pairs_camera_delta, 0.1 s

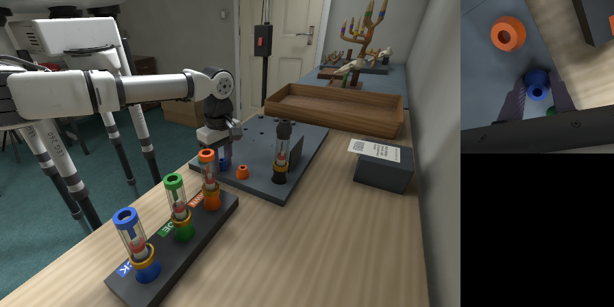R -23 30 610, 4 84 54, -74 39 -55, 33. Camera 387, -4 -84 -54

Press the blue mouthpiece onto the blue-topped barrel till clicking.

position x=+0 y=-6 z=-4 rotation rx=-0.1 ry=+0.0 rz=+0.0 grip=-11
